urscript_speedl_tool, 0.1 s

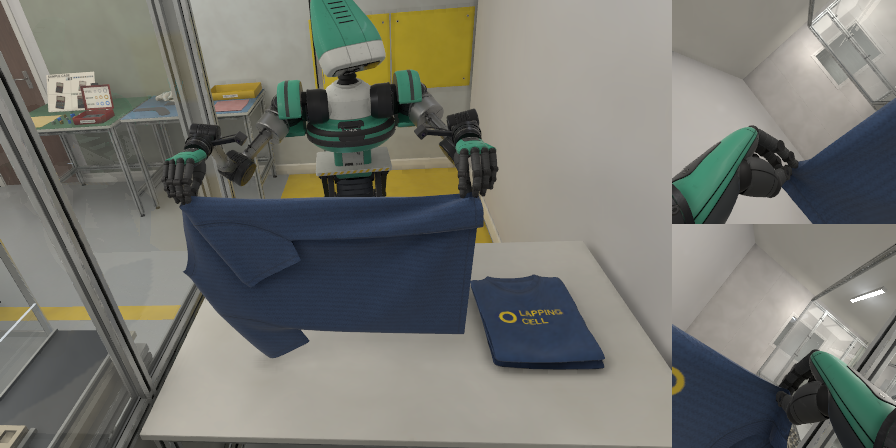R -367 457 881, -4 74 -67, -7 -67 -74, 0, tips 15 46 121, 16 60 125, 4 56 125, -12 52 121, -28 54 109. L 241 462 828, -5 75 -66, 5 66 75, 0, tips 17 -49 121, 29 -53 125, 4 -55 126, -12 -48 122, -27 -50 110. Base. Camera 977, -4 53 85, 100 8 0

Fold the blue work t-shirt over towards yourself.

speedl(in_tool([0.002, -0.104, 0.003, 0.00, 0.00, 0.00]), a=5) # right
rq_move(255) # right
set_thumb([0.000, 0.000, 0.000]) # right
set_index([0.000, 0.000, 0.000]) # right
set_middle([0.000, 0.000, 0.000]) # right
set_ring([0.000, 0.000, 0.000]) # right
set_little([0.000, 0.000, 0.000]) # right
speedl(in_tool([0.008, 0.103, -0.002, 0.00, 0.00, 0.00]), a=5) # left
rq_move(255) # left
set_thumb([0.000, 0.000, 0.000]) # left
set_index([0.000, 0.000, 0.000]) # left
set_middle([0.000, 0.000, 0.000]) # left
set_ring([0.000, 0.000, 0.000]) # left
set_little([0.000, 0.000, 0.000]) # left
set_base([0.000, 0.000, 0.00])
